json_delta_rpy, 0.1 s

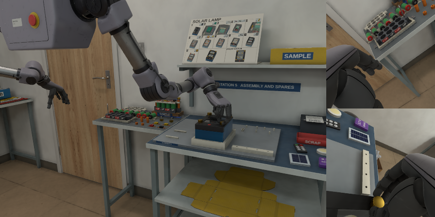R 463 -488 129, 0 0 -100, -44 -90 0, 15, tips 15 32 124, 22 62 125, 5 62 125, -12 43 56, -28 40 51. L 275 360 178, 0 0 -100, -100 0 0, 96, tips 15 12 123, 26 -105 124, 5 -106 125, -16 -106 122, -40 -102 103. Base. Camera -596 -771 451, 85 47 -23, 48 -88 -3

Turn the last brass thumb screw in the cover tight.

{"right": {"rotation": {"roll": 0.0, "pitch": 0.1, "yaw": -2.4}, "grip": 0.17, "thumb": {"thumb_x": -0.1, "thumb_y": -1.1, "thumb_z": 0.0}}}
